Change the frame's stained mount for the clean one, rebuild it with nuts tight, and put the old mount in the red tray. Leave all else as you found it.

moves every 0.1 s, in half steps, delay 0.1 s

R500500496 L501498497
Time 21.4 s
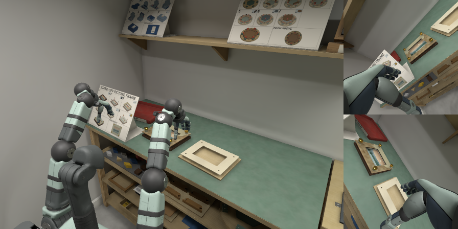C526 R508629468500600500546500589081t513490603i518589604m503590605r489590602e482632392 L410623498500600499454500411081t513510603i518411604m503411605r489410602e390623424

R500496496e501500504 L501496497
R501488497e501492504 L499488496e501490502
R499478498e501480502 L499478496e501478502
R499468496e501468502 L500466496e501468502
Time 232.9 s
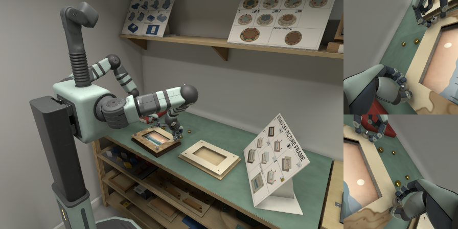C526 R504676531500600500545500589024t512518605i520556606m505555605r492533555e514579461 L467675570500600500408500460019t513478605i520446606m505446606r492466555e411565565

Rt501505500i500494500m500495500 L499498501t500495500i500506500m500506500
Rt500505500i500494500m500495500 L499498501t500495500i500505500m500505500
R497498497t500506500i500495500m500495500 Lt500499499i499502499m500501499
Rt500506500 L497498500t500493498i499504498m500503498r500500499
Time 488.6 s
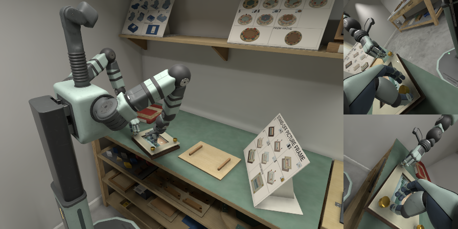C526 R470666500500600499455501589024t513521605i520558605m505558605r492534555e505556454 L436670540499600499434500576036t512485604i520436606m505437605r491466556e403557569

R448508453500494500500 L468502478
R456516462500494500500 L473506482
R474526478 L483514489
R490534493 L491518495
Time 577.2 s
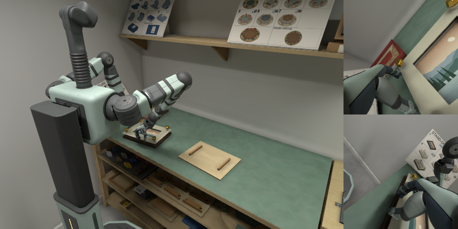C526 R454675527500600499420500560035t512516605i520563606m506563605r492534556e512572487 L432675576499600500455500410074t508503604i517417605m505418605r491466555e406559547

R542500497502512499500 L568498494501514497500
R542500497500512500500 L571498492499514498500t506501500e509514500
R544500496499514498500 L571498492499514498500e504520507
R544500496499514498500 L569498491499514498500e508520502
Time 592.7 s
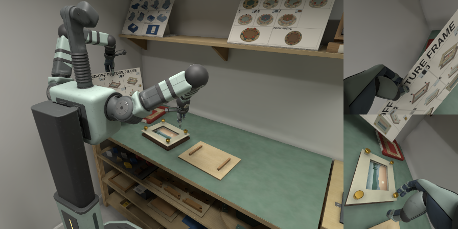C526 R509645522500600500501500600044t512511605i520568606m505568605r492534556e520554442 L401592595511598482552479417000t513468604i517458605m503458605r489458601e370522527

L507496487500526500500
L507496487500526500500
L505498488500526500500
L505498488500526500500
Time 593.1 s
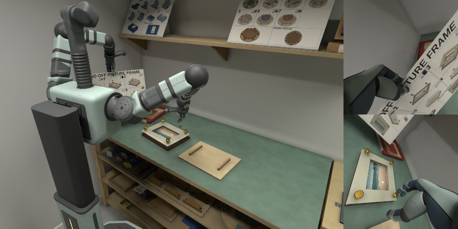C526 R509645522500600500501500600044t512511605i520568606m505568605r492534556e520554442 L402592593508598481536479409000t513468604i517458605m503458605r489458601e366521526

L505498488500524500500
L506496490500524500500
L504498491499526498500
L501498493499526498500
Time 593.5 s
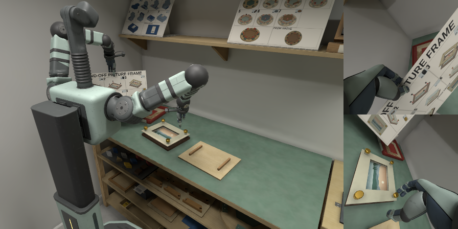C526 R509645522500600500501500600044t512511605i520568606m505568605r492534556e520554442 L404592591504598480518479404000t513468604i517458605m503458605r489458601e362520525

L497498495500526500500
L497496495500524500500
L497496495500524500500
L496498493500526500500
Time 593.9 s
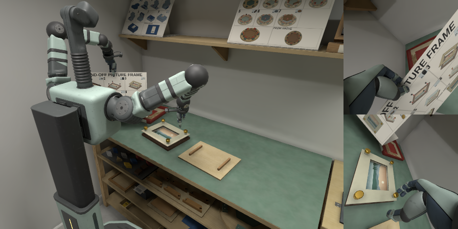C526 R509645522500600500501500600044t512511605i520568606m505568605r492534556e520554442 L404592590500598479500479402000t513468604i517458605m503458605r489458601e358520524

L494498494500526500500
L493496495500526500500
L493498495500526500500
L491498496500524500500
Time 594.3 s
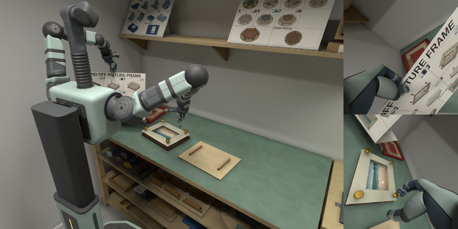C526 R509645522500600500501500600044t512511605i520568606m505568605r492534556e520554442 L403592589496598480478480405000t513468604i517458605m503458605r489458601e354520524

L491498496500524500500
L492498498500526500500
L492498498500526500500
L491500496498526501500e478512514
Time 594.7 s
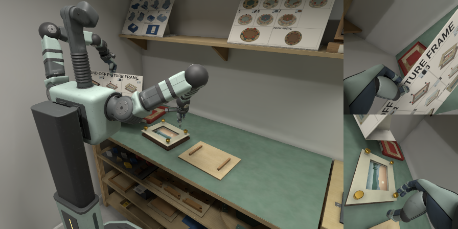C526 R509645522500600500501500600044t512511605i520568606m505568605r492534556e520554442 L402592589492598481463480409000t513468604i517458605m503458605r489458601e349521524

L489502497498526501500e474514519
L487506498500524500500e475514516
L481514499500524500500e471516518
L475520500500526500500e470518519
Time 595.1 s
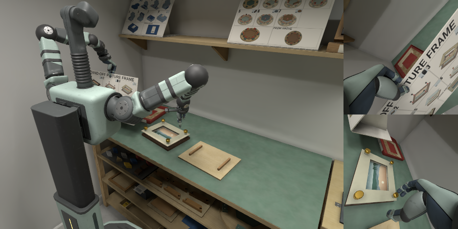C526 R509645522500600500501500600044t512511605i520568606m505568605r492534556e520554442 L399594589489598483446480418000t513468604i517458605m503458605r489458601e343524528

L473522501500522500500e472518516
L478516501500518500500e478516514
L488508500500510500500e490510510
L496500497t502475487i499519491m500504498r500501500e500502504
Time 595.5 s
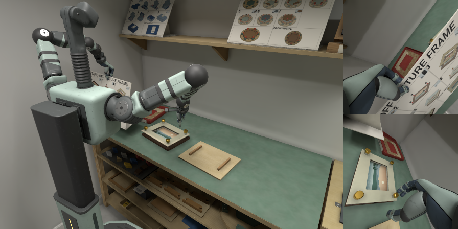C526 R509645523500600500501500600044t512511605i520568606m505568605r492534556e520554442 L395598590487598485436480426000t513468604i517458605m503458605r489458601e337527530

hold
hold
hold
hold
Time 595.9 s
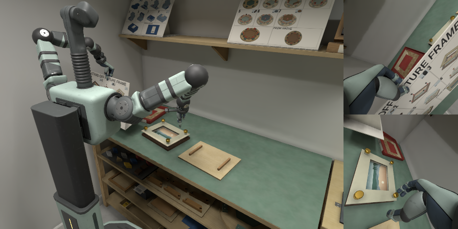C526 R509645522500600500501500600044t512511605i520568606m505568605r492534556e520554442 L395598589487598485436480426000t512468604i517459605m503458605r489457602e337527530

hold
L494510494
L490524490
L486530487
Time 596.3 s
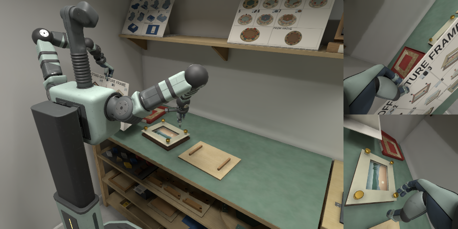C526 R509645522500600500501500600044t512511605i520568606m505568605r492534556e520554442 L394601588486598485436479426000t512468604i517459605m503458605r489457602e336528530

L486532487e484514513
Re503506498 L488536491
L491538491
L494536494
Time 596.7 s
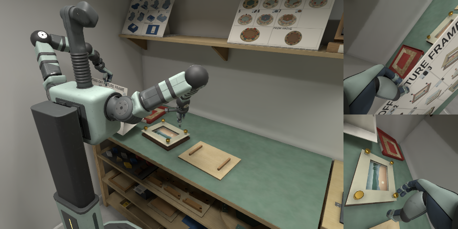C526 R509645523500600500501500600044t512511605i520568606m505568605r492534556e520555442 L392609587487598485436480426000t512468604i517459605m503458605r489457602e333531533

L495534496
L498530497
L498524497
L498518497
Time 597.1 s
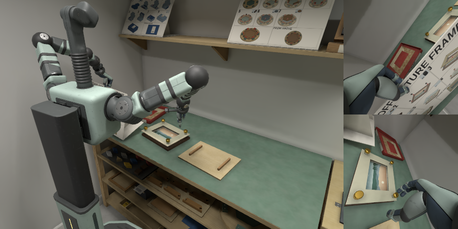C526 R509645523500600500501500600044t512511605i520568606m505568605r492534556e520555442 L392616586487598485436480426000t512468604i517459605m503458605r489457602e333533535

L498514497
L499510498
L500508500
L504506503
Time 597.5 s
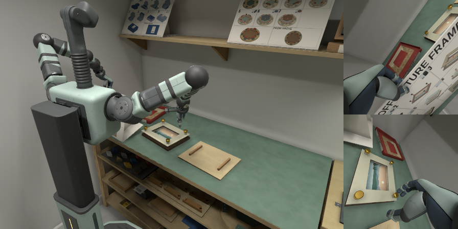C526 R509645522500600500501500600044t512511605i520568606m505568605r492534556e520555442 L392619586487598485436480426000t512468604i517459605m503458605r489457602e333534537

L507506508
L512508514t503474487i499517492m501504498r501503499
L518510520
L520512523
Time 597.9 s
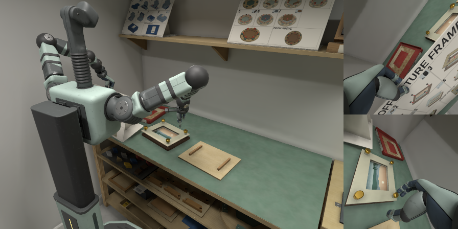C526 R509645522500600500501500600044t512511605i520568606m505568605r492534556e520555442 L395620590487598485436480426000t512468604i517459605m503458605r490457602e337534540

L520512523
L519514522
R498498497 L519514522
L518514520
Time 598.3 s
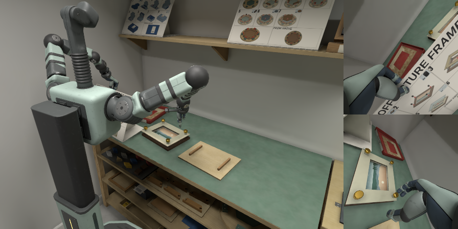C526 R509645522500600500501500600044t512511605i520568606m505568605r492534556e520555442 L399623595486598484436479426000t512468604i517459605m504457605r490457602e343536545

L517512518
L513512516
L511510512
L507506508
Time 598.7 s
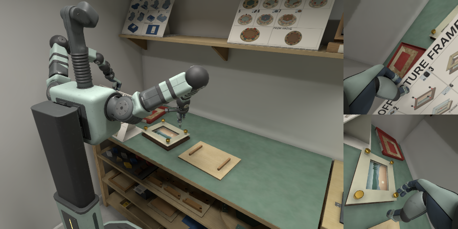C526 R509645522500600500501500600044t512511605i520568606m505568605r492534556e520555442 L403626599486598484436479426000t512468604i517458605m504457605r490457602e348538548

L504502503
L501502502t504473487m500503499r500504498
hold
hold
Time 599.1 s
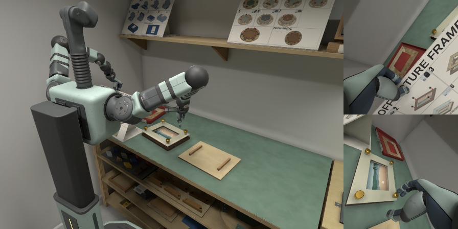C526 R509645522500600500501500600044t512511605i520568606m505568605r492534556e520555442 L403626600486598484436479426000t512469604i517459605m503458605r489457602e349538548

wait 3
L500504500t502486495i500509497m500501499r500502499
Lt500501500i500501500m500501500r500501500
L499502498i500499500m500499500r500499500
hold
Lt500499499i500498500m500498500r500498500
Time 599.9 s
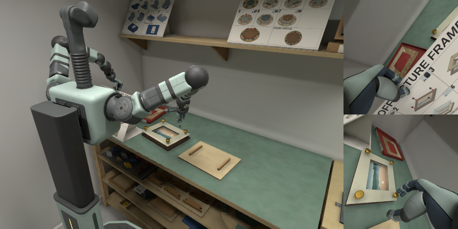C526 R509645522500600500501500600044t512511605i520568606m505568605r492534556e520555442 L403626600486598484436479426002t512472605i517458605m503457605r489457602e349538548

Lt500499499m500498500r500498500
Lt501503499i499494500m500494500r500494500
L497500499t501507500i500489500m500490500r500491500
Lt501511500i500486500m500488500r501488500
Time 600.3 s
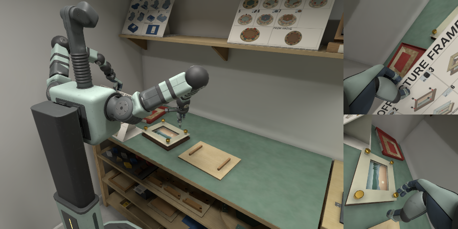C526 R509645522500600500501500600044t512511605i520568606m505568605r492534556e520555442 L403626600487598485436479426008t512474604i517455605m503453605r489453602e348538548

Lt501511500i501486500m500488500r501488500
Lt500510500i501488500m500488500r501488500
Lt500510500i501489500m500488500r500488500
Lt500506500r500492500
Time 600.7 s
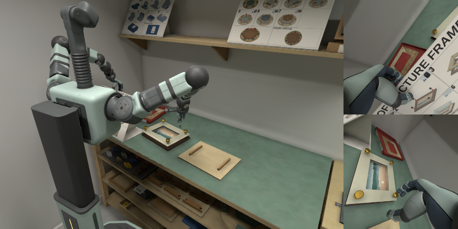C526 R509645522500600500501500600044t512511605i520568606m505568605r492534556e520555442 L403626600487598485436480426036t513486604i518438605m503438605r490438602e348538548

Lt500502500i500496500
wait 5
L498498497
hold
hold
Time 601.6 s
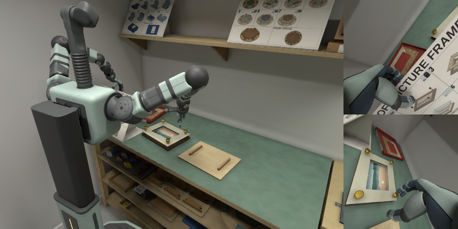C526 R509645522500600500501500600044t512511605i520568606m505568605r492534556e520555442 L403626600487598485436480426046t512490604i518432605m503432605r490432602e348538548

L497498499
hold
L500486500
L504464503
L508438507
L509420509
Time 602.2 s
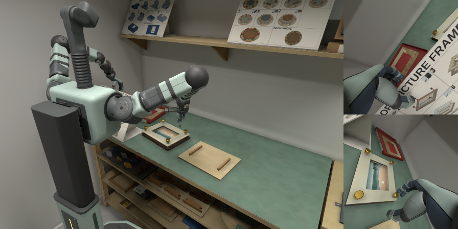C526 R509645522500600500501500600044t512511605i520568606m505568605r492534556e520555442 L404621601487598484436479426046t512490604i518432605m503432605r490432602e349536546

L503420498
L492430477
L482446464
L475460459e470486471
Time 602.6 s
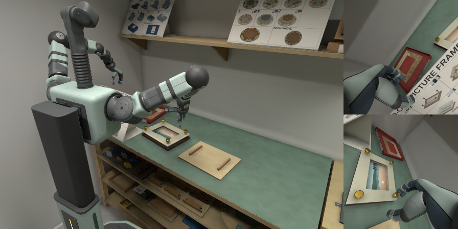C526 R509645522500600500501500600044t512511605i520568606m505568605r492534556e520555442 L404605599487598485436480426046t512490604i518432605m503432605r490432602e347530538

L478470464
L483478473
L490488483
L495494491
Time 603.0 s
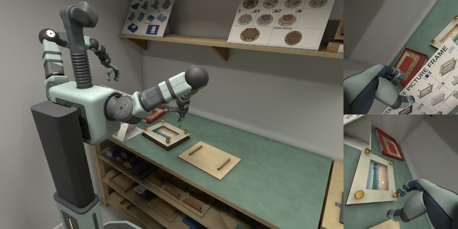C526 R509645522500600500501500600044t512511605i520568606m505568605r492534556e520555442 L400600592487598485436480426046t512490604i518432605m503432605r490432602e341528534

L498498497
hold
hold
hold
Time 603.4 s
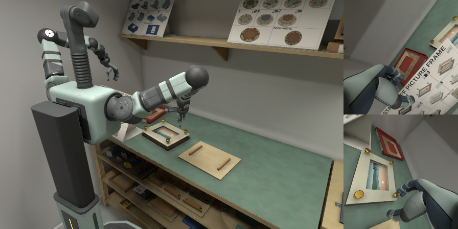C526 R509645522500600500501500600044t512511605i520568606m505568605r492534556e520555442 L400599592486598485436480426046t512490604i518432605m503432605r490432602e341528534

hold
hold
hold
hold
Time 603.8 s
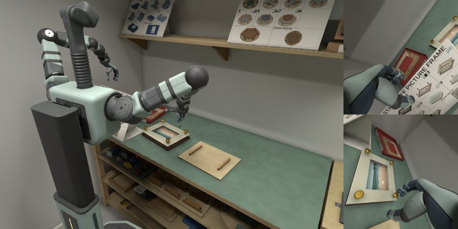C526 R509645522500600500501500600044t512511605i520568606m505568605r492534556e520555442 L400599592486598485436480426046t512490604i518432605m503432605r490432602e341528534

hold
hold
hold
hold
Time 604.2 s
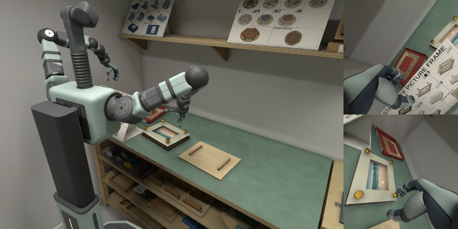C526 R509645522500600500501500600044t512511605i520568606m505568605r492534556e520555442 L400599592486598485436480426046t512490604i518432605m503432605r490432602e341528534

done
